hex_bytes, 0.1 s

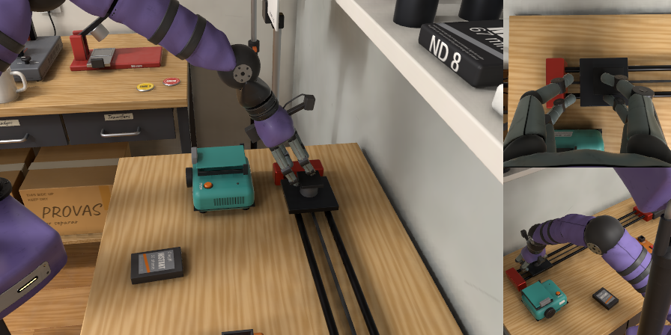R 95 539 750, 47 88 5, 12 -1 -99, 40, tips 18 -27 147, 18 29 146, -18 34 148, -18 -27 147. Camera 627, 0 59 81, 100 0 0

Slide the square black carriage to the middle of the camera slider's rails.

8158107C47FF7F57FD8AD8007CF80080083680380081D7FC8007CC7FD
